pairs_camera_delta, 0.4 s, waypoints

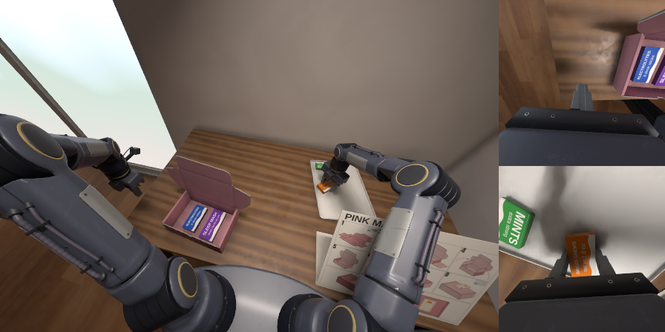R 377 92 872, 0 65 76, 45 68 -59, 49. L -428 103 696, 0 66 76, 93 28 -24, 0. Base. Head 11 49. Camera 741, 0 -65 -76

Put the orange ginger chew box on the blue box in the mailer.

R: position x=-11 y=-36 z=-57 rotation rx=+0.2 ry=-0.5 rz=-0.2 grip=-2 | L: position x=+0 y=+0 z=+0 rotation rx=+0.0 ry=-0.5 rz=+0.1 grip=+3 | base forward=+0 left=+0 turn_left=+0.0 | head pan=-0.1 tilt=+0.0
